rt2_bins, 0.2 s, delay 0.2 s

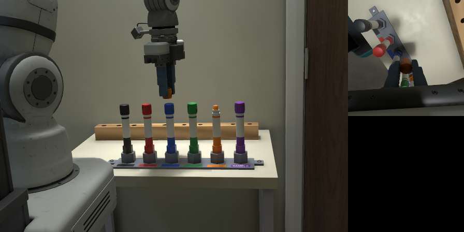R 432 -180 178, 0 0 -100, 91 -40 0, 21. Base. Camera -590 -374 353, 96 17 -23, 16 -99 -5

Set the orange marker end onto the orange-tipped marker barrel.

0 118 97 130 129 128 187 219 128 128 128
